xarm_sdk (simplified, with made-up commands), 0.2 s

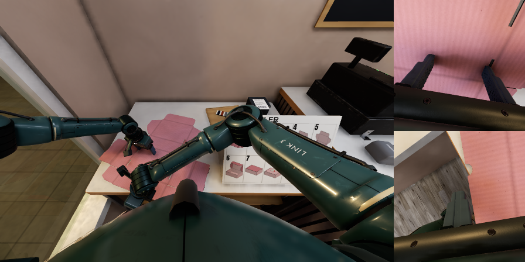R 278 205 35, 7 38 -92, 94 -34 -7, 0. L 515 229 16, 12 -5 -99, 40 92 0, 80. Base. Head -4 47. Camera 106 -6 576, 69 -4 -73, -6 -100 0
right.set_servo_cartesian([278.2, 205.3, 35.5, -175.5, -22.3, 68.2])
right.set_gripper_position(0)
left.set_servo_cartesian([515.0, 229.4, 15.8, -180.0, 7.7, 156.7])
left.set_gripper_position(616)
base.move(0.0, 0.0, 0.0)
head.move(-3.6, 46.8)

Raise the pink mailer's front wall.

right.set_servo_cartesian([280.3, 206.2, 19.5, -175.4, -22.3, 68.1])
right.set_gripper_position(2)
left.set_servo_cartesian([514.1, 230.7, 0.6, -179.8, 7.6, 156.3])
left.set_gripper_position(618)
base.move(0.0, 0.1, 0.0)
